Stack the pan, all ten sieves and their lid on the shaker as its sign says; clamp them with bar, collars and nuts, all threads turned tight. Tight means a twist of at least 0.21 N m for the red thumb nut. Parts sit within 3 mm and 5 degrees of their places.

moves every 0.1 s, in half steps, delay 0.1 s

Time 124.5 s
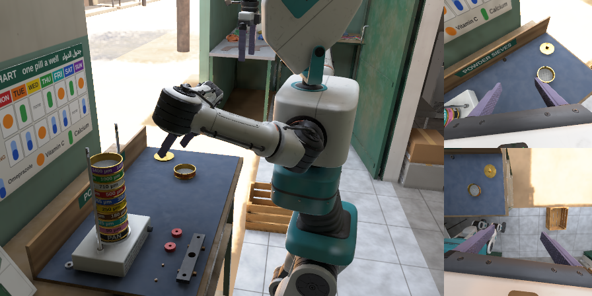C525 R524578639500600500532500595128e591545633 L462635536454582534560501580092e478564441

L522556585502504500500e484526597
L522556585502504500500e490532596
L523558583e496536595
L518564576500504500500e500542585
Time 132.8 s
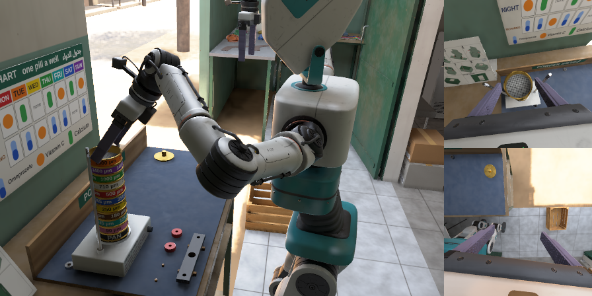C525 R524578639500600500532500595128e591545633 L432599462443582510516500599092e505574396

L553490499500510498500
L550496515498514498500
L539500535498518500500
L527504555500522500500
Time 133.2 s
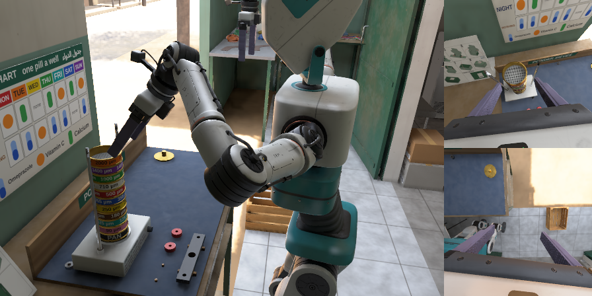C525 R524578639500600500532500595128e591545633 L443596463444582513523500597092e508576393

L519506566500526498500
L516508576500528498500e483476519
L514512587500528500500e478472525
L512518597500530500500e470470533
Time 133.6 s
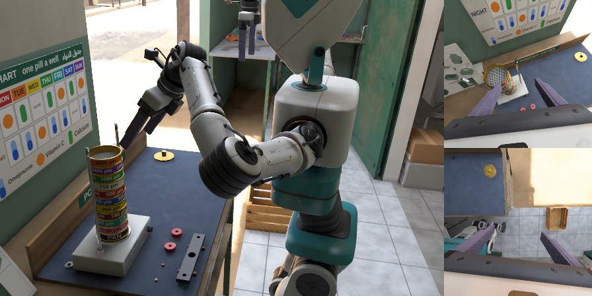C525 R524578639500600500532500595128e591545633 L447597474447582522539500592092e505572396

L507528603502528500500
L503536602502524500500
L499542601502520500500
L495546601502518500500
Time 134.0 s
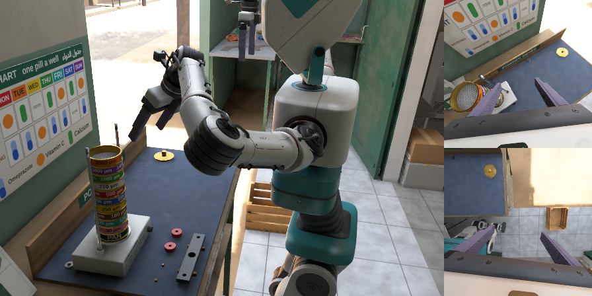C525 R524578639500600500532500595128e591545633 L449602496453582532557500582092e497566405

L496548599502516500500e457484564
L496550597500516500500e458486568
L494548596500516500500e457496574
L494550598502516500500e459504576
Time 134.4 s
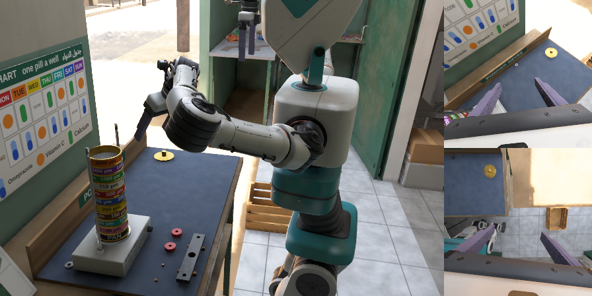C525 R524578639500600500532500595128e591545633 L449613520458582539568500573092e487563420

L494550598502516500500e463508577
L494548596502516500500e464514579
L494548596502514500500e468518582
L492548598502514502500e474522585
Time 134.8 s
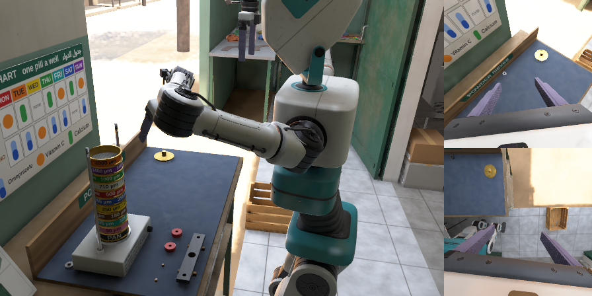C525 R524578639500600500532500595128e591545633 L448623539463582543576500565092e478564437

L492550598502516502500e479526588
L494550596502516500500
L494548596502516500500
L492548596502514502500
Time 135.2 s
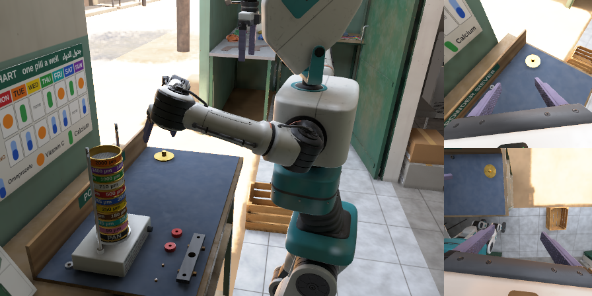C525 R524578639500600500532500595128e591545633 L446635563469582548584500555092e473570456

L492550596502514502500
L492550596500516502500e507546590
L492548598502516500500e515548594
L493552592502514500500
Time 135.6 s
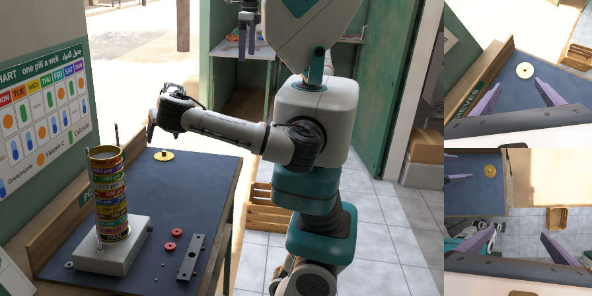C525 R524578639500600500532500595128e591545633 L446645581474582551589500546092e473580476

L494560584502512502500
L493564564502508502500
L492562537502504502500
L491546515
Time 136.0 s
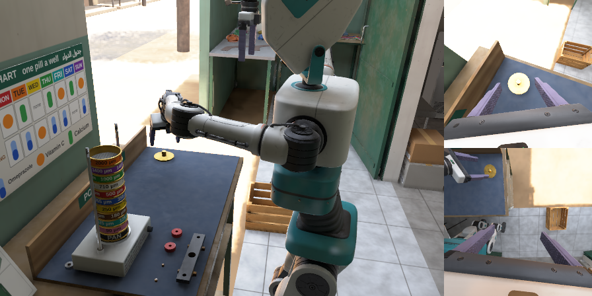C525 R524578639500600500532500595128e591545633 L445659602480582553594499535092e479592494

L495522503
hold
L498498500500500500500
hold
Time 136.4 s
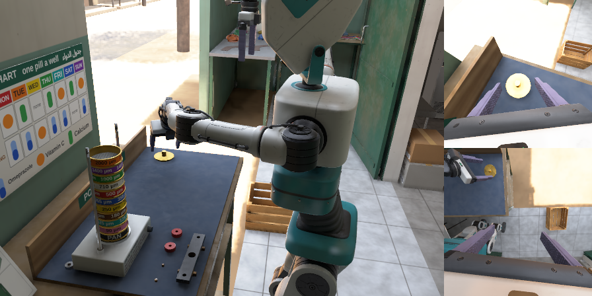C525 R524578639500600500532500595128e591545633 L444665604480582554594500535092e481597497

hold
L497516508500500500460
L493532515500500500460
L491538519500500500460
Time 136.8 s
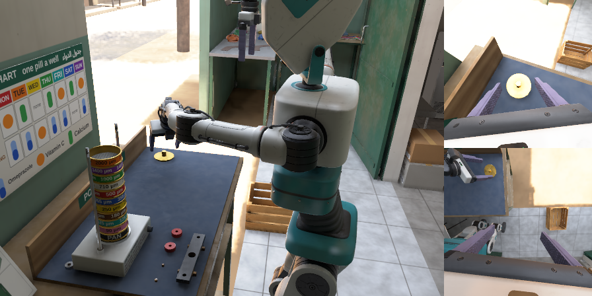C525 R524578639500600500532500595128e591545633 L444665604480582554594500535092e481598498

L491532517
L496518510
L500506502
hold
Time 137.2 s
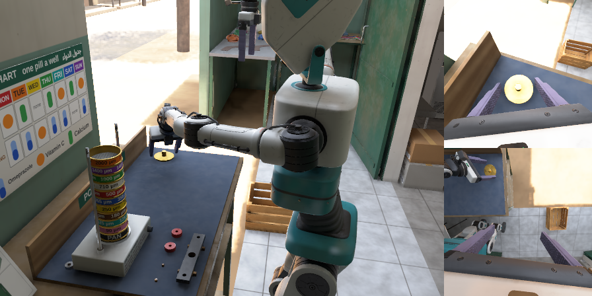C525 R524578639500600500532500595128e591545633 L442672607480582554594500535092e486603504

L500500500500500500460
hold
L500500500
hold
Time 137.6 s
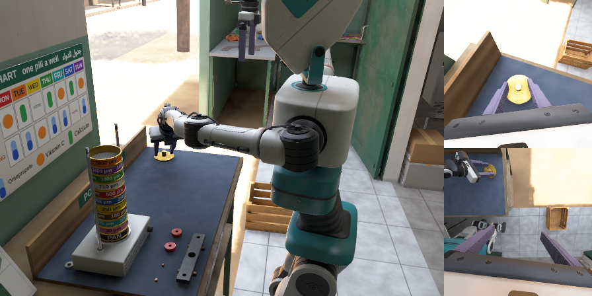C525 R524578639500600500532500595128e591545633 L442672607480582554594500535052e486603503

hold
hold
L500500500500500500460
L500500500500500500460
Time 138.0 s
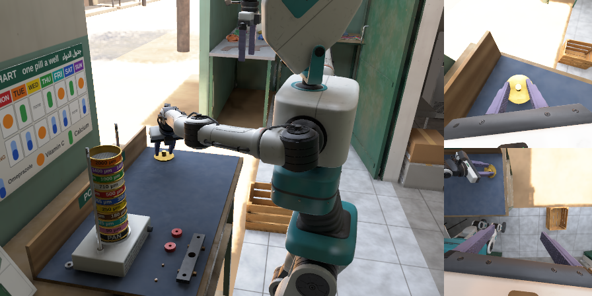C525 R524578639500600500532500595128e591545633 L442672607480582554594500535044e486603503

L500500500500500500476
hold
L500484500
L500454500
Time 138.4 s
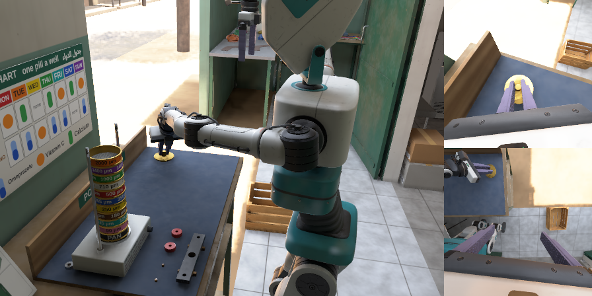C525 R524578639500600500532500595128e591545633 L442672607480582554594500535017e486603503

L498426488500498500500e477444480
L501412468500494500500e463432453
L503416444500492500500e457432428
L505430422500488498500e460430412
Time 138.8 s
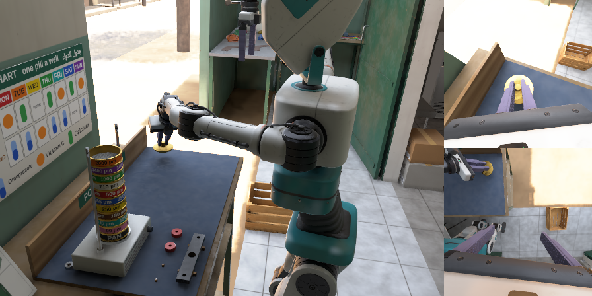C525 R524578639500600500532500595128e591545633 L442659604478582553593500537017e481593498

L506444406498486498500
L506448402498486498500
L506448402500486500500
L506450402500486500500
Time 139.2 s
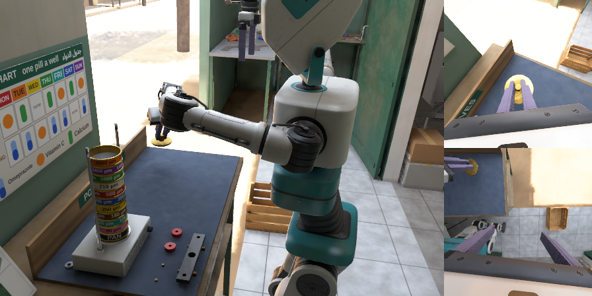C525 R524578639500600500532500595128e591546633 L443645586473582551589500546017e474579478

L507450400498486498500e500452413
L506448402498484498500
L506450402498484500500
L506450402498486500500
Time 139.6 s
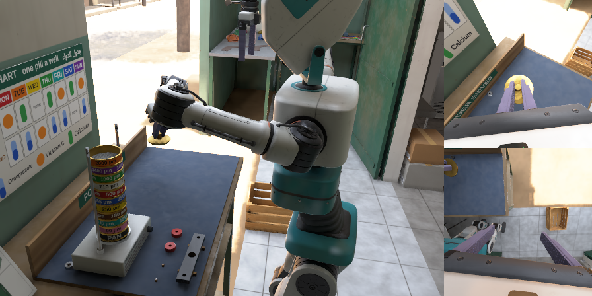C525 R524578639500600500532500595128e591545633 L445634564468582548583500556017e474569457

L506448402500486498500
L506448402500484498500e529476414
L504448401498484500500e532478418
L504450401498486500500e536486419
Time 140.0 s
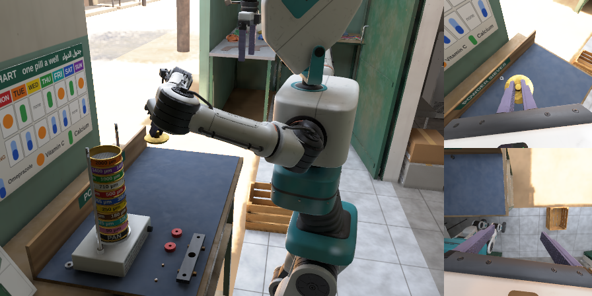C525 R524578639500600500532500595128e591545633 L446624545464582545577499563017e478564438

L504448401498486500500e540492420
L506448402498484500500e541498424
L506448402500484498500e543504426
L504450401500484498500e546506431
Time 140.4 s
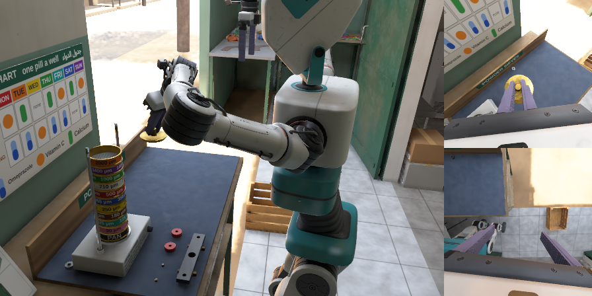C525 R524578639500600500532500595128e591545633 L448613524459582540570500572017e487562421

L505450399498484500500
L503450399498484500500
L499454396500480500500
L496462394498474500500
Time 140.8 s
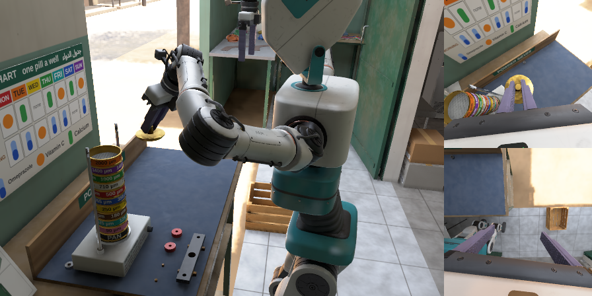C525 R524578639500600500532500595128e591545633 L449601500454582535560500580017e497565406

L491472395498472500500
L488480403498470500500
L482488412500470500500
L478494425500472500500e519512485
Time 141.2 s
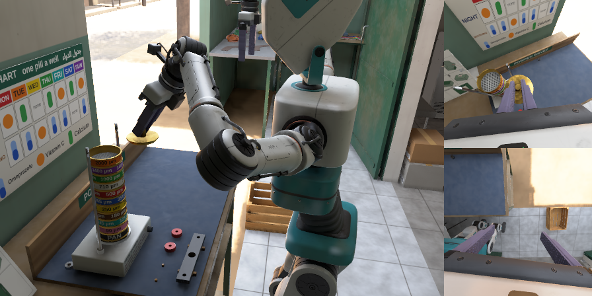C525 R524578639500600500532500595128e591545633 L448595480449582526545500589017e505571397

L470496438498476500500e512504492
L457496452498478500500
L448500471500482500500
L443502488500486500500
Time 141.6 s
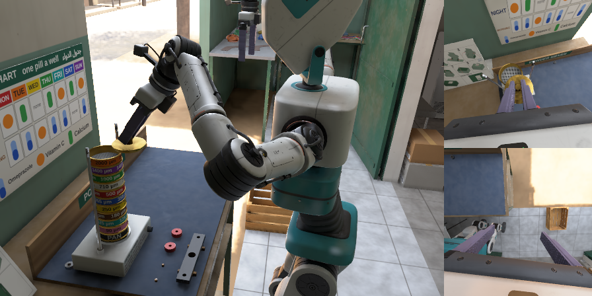C525 R524578639500600500532500595128e591545633 L441593464445582514525500597017e507573394

L445502499500490500500
L451502504500494502500
L465502504
L483500503
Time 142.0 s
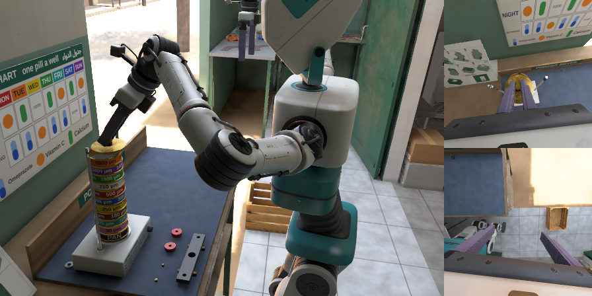C525 R524578639500600500532500595128e591545633 L431594462444582510517500599017e503571398

L496498501
hold
hold
hold
L502508500
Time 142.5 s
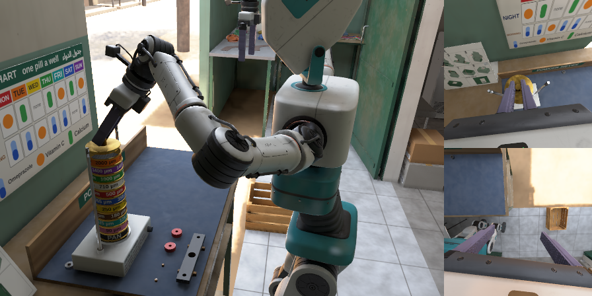C525 R524578639500600500532500595128e591545633 L427594463443582510517500599017e502570399

L502516500
L500520500
L500518500
L500512500
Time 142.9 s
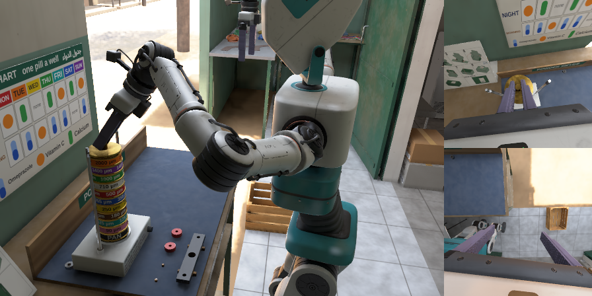C525 R524578639500600500532500595128e591545633 L428597463443582510517500599017e503572398

hold
L502500500
hold
L500500500500500500539
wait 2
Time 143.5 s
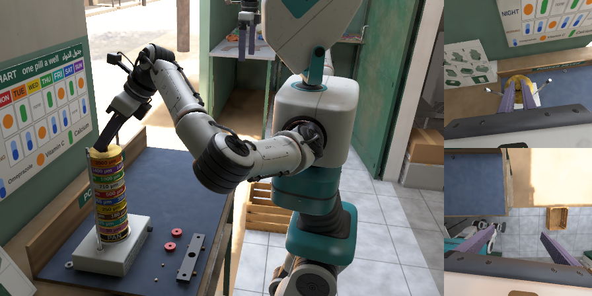C525 R524578639500600500532500595128e591545633 L428598463443582510517500599017e503572398

hold
hold
hold
L504498499
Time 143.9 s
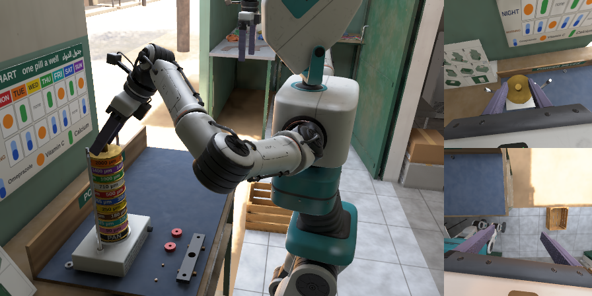C525 R524578639500600500532500595128e591545633 L428598463443582510517500599056e503572398

L519478497500498498500
L538460492499494496500e508478501
L565464487498482486500e507468507
L588480480498466473500e502466512
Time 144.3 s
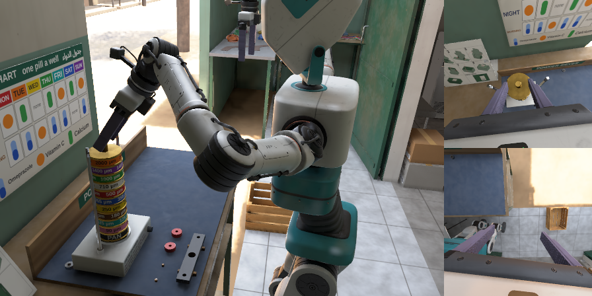C525 R524578639500600500532500595128e591545633 L432594462444583508515500599056e504570398

L595498479499458469500e497470516
L590510481501456470500e500478510
L582530481503452472500
L572548484504450474500
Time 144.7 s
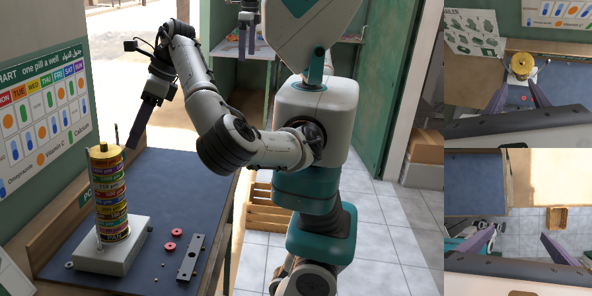C525 R524578639500600500532500595128e591545633 L451592458461592495487499599056e504564400

L561566488508450479500
L552578491509448483500
L546586492509448485500
L544590493509448485500
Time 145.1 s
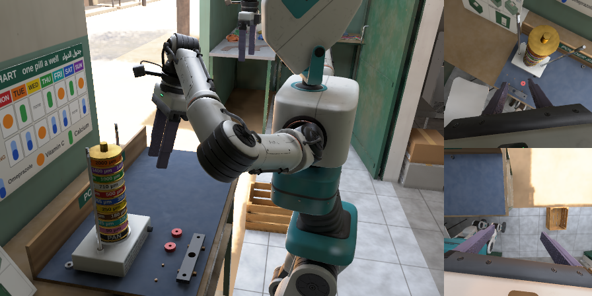C525 R524578639500600500532500595128e591545633 L465605455479597489451499587056e504568398

L541590495510448488500
L541590495510448489500e518538477
L541592497512448492500
L539592496513448494500
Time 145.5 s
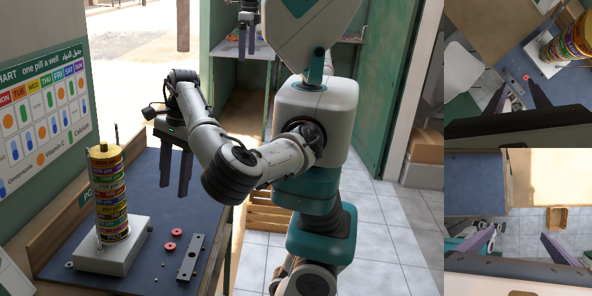C525 R524578639500600500532500595128e591545633 L474625454492599489421500561056e507577394

L537596496511452494500
L533600497511456494500
L524600500511466498500
L516598499506476499500
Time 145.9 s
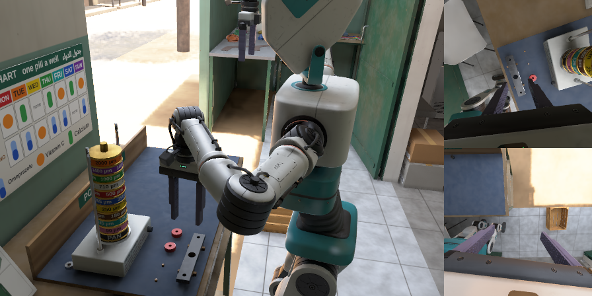C525 R524578639500600500532500595128e591545633 L481644453499600495406500533056e514588388

L510582500504486499500
L504562501502494500500
L500534500
hold
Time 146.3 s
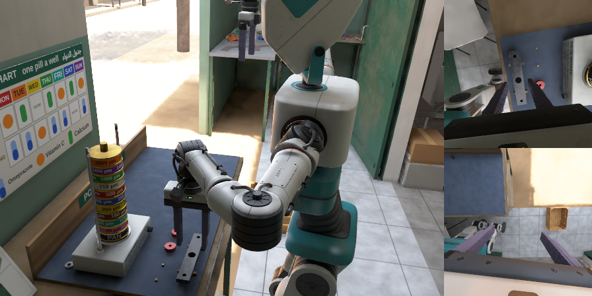C525 R524578639500600500532500595128e591545633 L485665453500600500401500516056e518593386

hold
hold
hold
L500518500
L500536500
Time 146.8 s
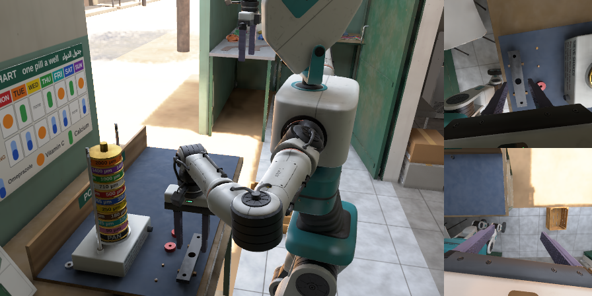C525 R524578639500600500532500595128e591545633 L484666453500600500401500517056e518593386

L500538502
L498532502
L498520500
L500506500
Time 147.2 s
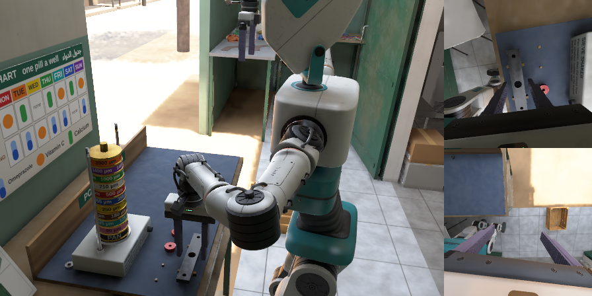C525 R524578639500600500532500595128e591545633 L484673453500600500401500517056e516593387

hold
hold
L500500500500500500460
L500500500500500500460
L500500500500500500460
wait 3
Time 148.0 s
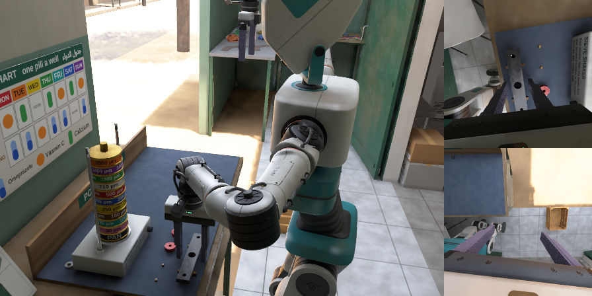C525 R524578639500600500532500595128e591545633 L484674453500600500401500517056e516593387

hold
L500500500500500500465
L500494500
L500470500
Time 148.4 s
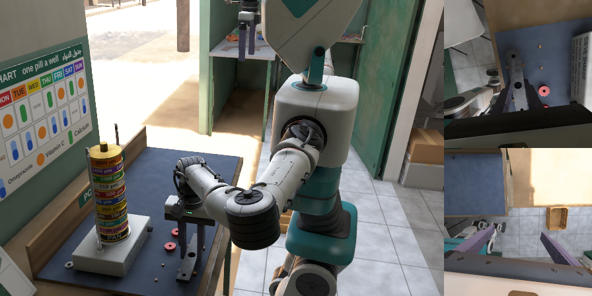C525 R524578639500600500532500595128e591545633 L484674453500600500401500517034e516593387

L500440500
L496414501
L491400503
L483394503
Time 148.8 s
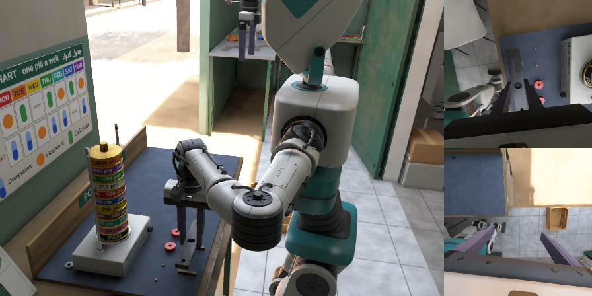C525 R524578639500600500532500595128e591545633 L484662454499600500401499517034e518593386

L475394504
L469396505
L464396506
L464398506
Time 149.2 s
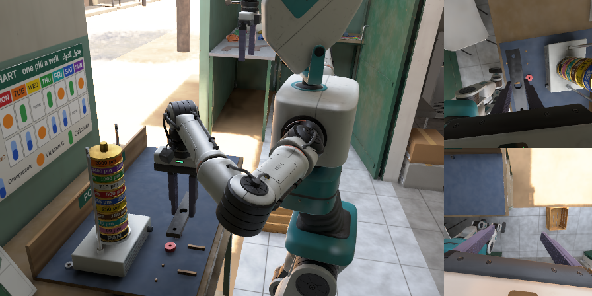C525 R524578639500600500532500595128e591545633 L478637454500600500401500517034e513587389

L464398506
L463398506e471446530
L462398508e474442532
L462398508e476442536
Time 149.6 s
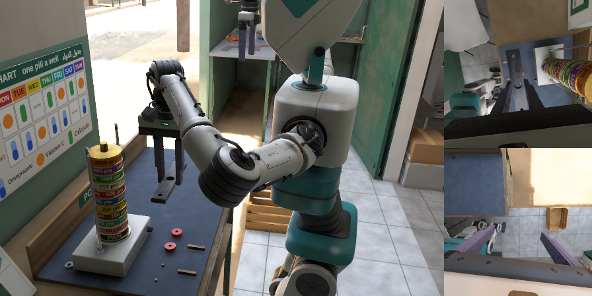C525 R524578639500600500532500595128e591545633 L471617456500600500401500517034e505577395

L462400508e485432538
L452406508e493420543
L438416510e493420552
L419440513e481434562
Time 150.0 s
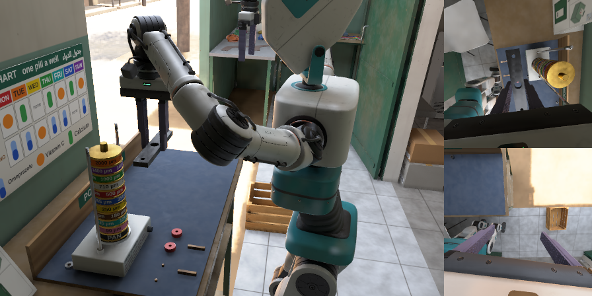C525 R524578639500600500532500595128e591545633 L460593457501600500401501517034e502562403

L404464516e476446571
L398488517e467464574
L400502516e459484572
L419510513e463496561
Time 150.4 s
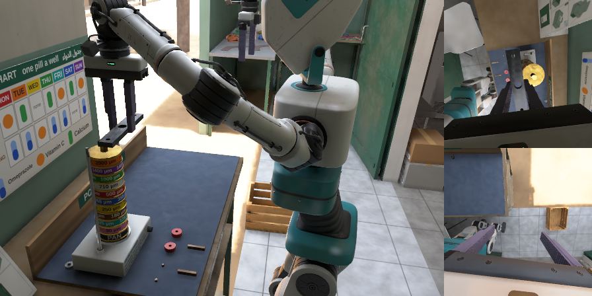C525 R524578639500600500532500595128e591545633 L440585461501600500401501517034e496550419

L442510508
L469506505
hold
hold
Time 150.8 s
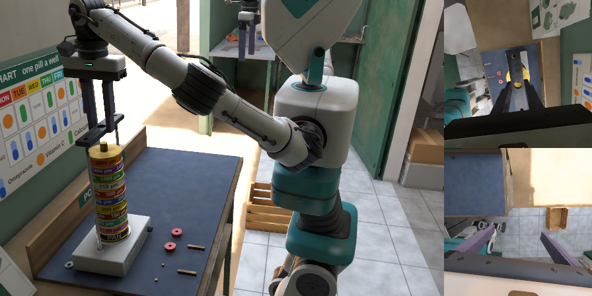C525 R524578639500600500532500595128e591545633 L430587463500600500401500517034e490549429

hold
L500508498
L500516498
L500518500
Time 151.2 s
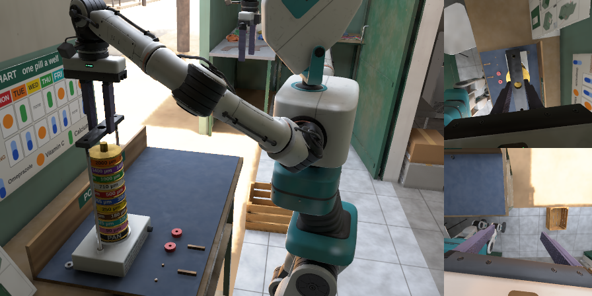C525 R524578639500600500532500595128e591545633 L430588462500600500401500517034e490550428

L500514500
L502508500
hold
hold
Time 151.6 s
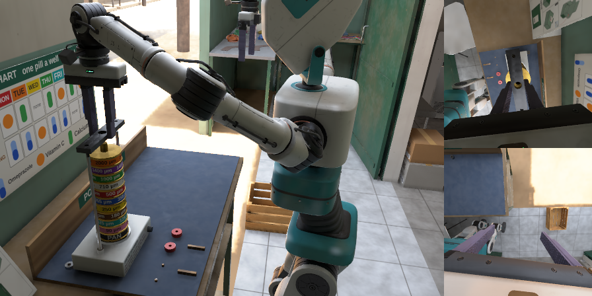C525 R524578639500600500532500595128e591545633 L430591462500600500401500517034e490551427

hold
L500512500
L500522500
L498526500
L498520500
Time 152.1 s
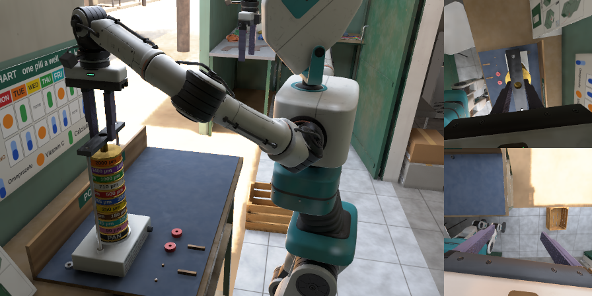C525 R524578639500600500532500595128e591545633 L430593463500600500401500517034e490552425

L500512500
hold
hold
hold
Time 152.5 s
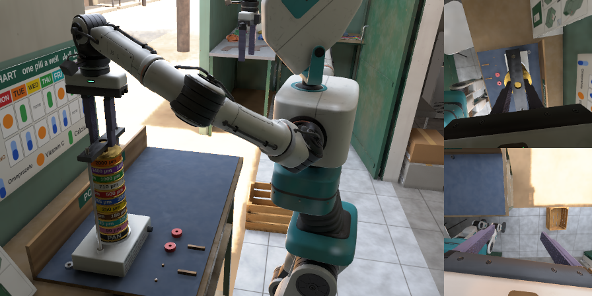C525 R524578639500600500532500595128e591545633 L430596462500600500401500517034e490553424

L500508500
L500518500
L500522500
L500516500
L500508500
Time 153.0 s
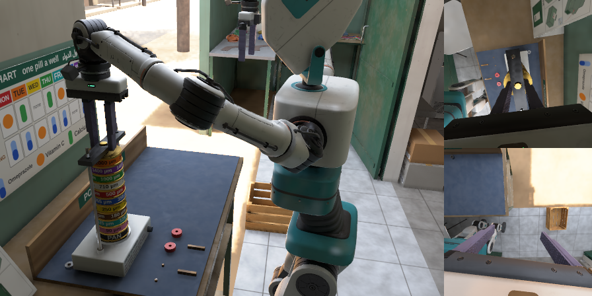C525 R524578639500600500532500595128e591545633 L430599462500600500401500517034e490555423

hold
hold
L500502500500498500510
hold
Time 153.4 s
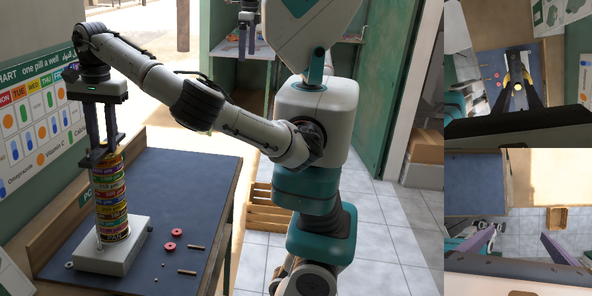C525 R524578639500600500532500595128e591545633 L430600462500600500401500516034e490555423

L500502500500500500500
hold
hold
hold
L500494500
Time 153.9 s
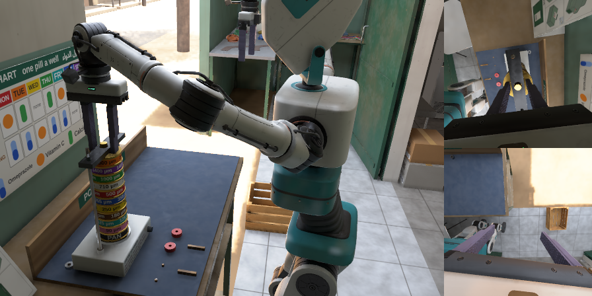C525 R524578639500600500532500595128e591545633 L430600462500600500401500516044e490555422

L500470500
L501444504500502500500e504472527
L508432526498512500500e501464543
L514436551496522501500e497466554
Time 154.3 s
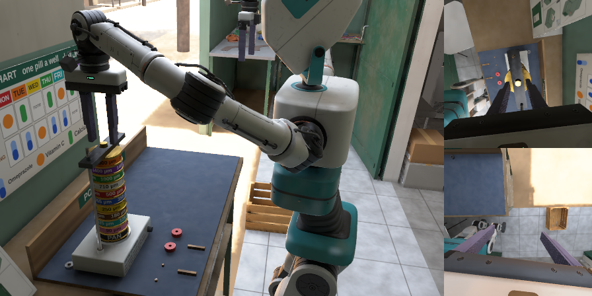C525 R524578639500600500532500595128e591545633 L430592463500600500402500518044e490552425

L519462578493534503500e493474556
L523490595491542503500e493480554
L525502604491544505500
L525504604491546505500
